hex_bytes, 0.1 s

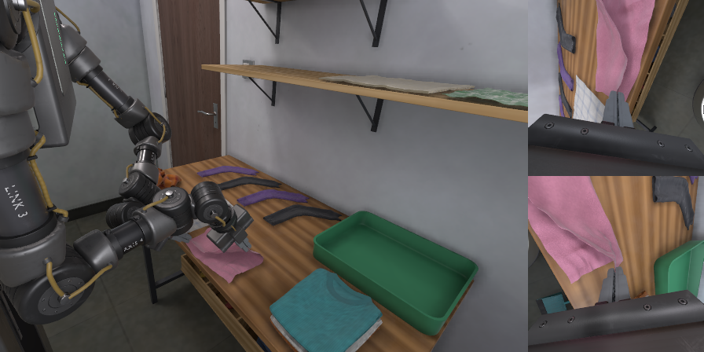R -26 495 622, 40 85 35, 63 -53 56, 2. L -214 542 706, 56 67 49, -50 74 -44, 1. Base. Camera 585, 2 41 91, 100 -5 0

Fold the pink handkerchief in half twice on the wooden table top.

800800800800800800FFF7F07C07EC7CB8037F7FF2800800800
